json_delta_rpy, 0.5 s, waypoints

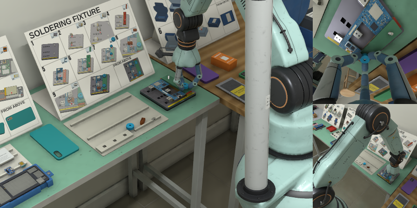R 446 -106 845, -1 1 -100, 19 -98 -1, 19, tips 0 -18 146, 16 8 146, -15 9 146. Base. Camera -574 972 1841, 59 -55 -59, -68 -74 1

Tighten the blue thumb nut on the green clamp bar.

{"arm": {"position": {"x": 0.2, "y": 0.0, "z": 1.8}, "rotation": {"roll": 0.0, "pitch": 0.0, "yaw": -0.3}, "grip": 0.17, "thumb": {"thumb_x": 0.0, "thumb_y": -2.5, "thumb_z": 0.0}, "index": {"index_x": 1.8, "index_y": 1.0, "index_z": -0.2}, "middle": {"middle_x": -2.0, "middle_y": 1.1, "middle_z": 0.0}}}
